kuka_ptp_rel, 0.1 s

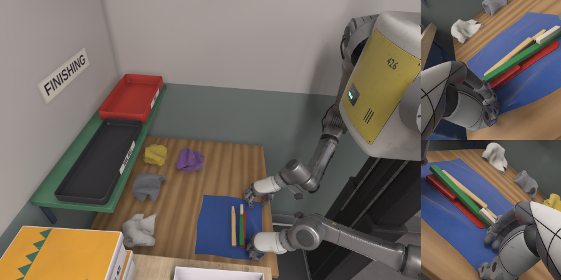R joints -14 14 -61 96 -44 -57 69, 308 -21 21, 6 0 -100, 99 10 6, 32, tips 15 26 135, 25 74 135, 6 74 135, -11 75 132. L joints -27 16 -36 105 -28 -42 43, 316 176 16, 2 0 -100, -100 7 -2, 0, tips 19 -53 130, 25 -60 135, 7 -58 135, -12 -54 132. Torso joints 937. Base. Camera 495 572 885, 3 -75 -66, -100 -8 4

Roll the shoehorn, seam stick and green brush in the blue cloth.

R: PTP_REL {A1 0.03, A2 -0.06, A3 0.01, A4 -0.16, A5 -0.04, A6 0.07, A7 0.07}
R: GRIP(31.5)
L: SET_thumb({thumb_x 0.0, thumb_y 0.9, thumb_z -0.1})
